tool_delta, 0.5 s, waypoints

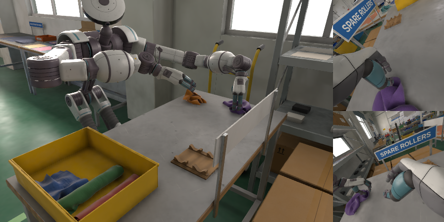R 119 394 1168, 69 58 43, 52 0 -85, 30, tips 21 33 153, 30 83 155, 6 84 155. L 402 558 1277, 1 100 5, 15 -5 99, 24, tips 22 -36 154, 30 -80 155, 6 -81 154. Base. Camera 1465, 0 42 91, 100 -1 0

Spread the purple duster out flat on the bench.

R500500500500500500499t500500500 L495497527500500500501t500500500i500500500m500500500 B500500500
